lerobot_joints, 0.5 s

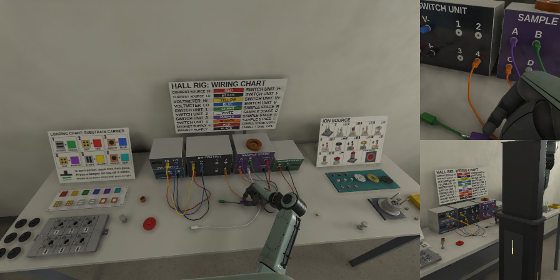R joints -52 14 90 42 -85 -20, 247 505 38, -50 2 -87, 6 100 -1, 1, tips 20 42 148, 22 71 149, 8 54 76, -13 51 68. Torso joints 703. Base. Head 86 42. Camera 36 84 840, 5 74 -67, 100 -7 0
{"j1.pos": -52.2, "j2.pos": 14.2, "j3.pos": 89.9, "j4.pos": 42.0, "j5.pos": -84.9, "j6.pos": -20.5, "grip.pos": 1, "thumb_x.pos": 20.1, "thumb_y.pos": 42.2, "thumb_z.pos": 147.6, "index_x.pos": 21.9, "index_y.pos": 70.5, "index_z.pos": 149.1, "middle_x.pos": 8.1, "middle_y.pos": 53.9, "middle_z.pos": 75.6, "ring_x.pos": -13.4, "ring_y.pos": 50.9, "ring_z.pos": 67.5, "t1.pos": 702.7, "forward.pos": 0.0, "left.pos": 0.0, "turn_left.pos": 0.0, "pan.pos": 85.9, "tilt.pos": 41.9}

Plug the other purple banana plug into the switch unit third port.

{"j1.pos": -59.6, "j2.pos": 16.6, "j3.pos": 98.3, "j4.pos": 31.0, "j5.pos": -80.5, "j6.pos": 3.7, "grip.pos": 0, "thumb_x.pos": 21.0, "thumb_y.pos": 53.2, "thumb_z.pos": 144.6, "index_x.pos": 23.2, "index_y.pos": 59.5, "index_z.pos": 146.0, "middle_x.pos": 8.1, "middle_y.pos": 53.4, "middle_z.pos": 76.2, "ring_x.pos": -13.3, "ring_y.pos": 50.8, "ring_z.pos": 67.5, "t1.pos": 702.7, "forward.pos": 0.0, "left.pos": 0.0, "turn_left.pos": 0.0, "pan.pos": 85.9, "tilt.pos": 41.9}
